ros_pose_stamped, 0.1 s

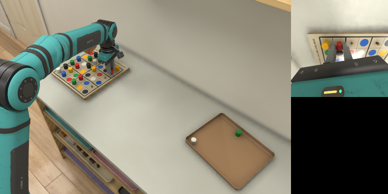R 646 553 51, 0 0 -100, -83 -56 0, 21. Camera 364 -394 886, 31 61 -73, 89 -45 0
pose: {position: {x: 0.6462, y: 0.5528, z: 0.0509}, orientation: {x: 0.883, y: -0.469, z: -0.001, w: 0.002}}
gripper: {position: 0.0208}

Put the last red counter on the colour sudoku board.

pose: {position: {x: 0.6466, y: 0.5527, z: 0.0437}, orientation: {x: 0.883, y: -0.469, z: -0.001, w: 0.002}}
gripper: {position: 0.0124}
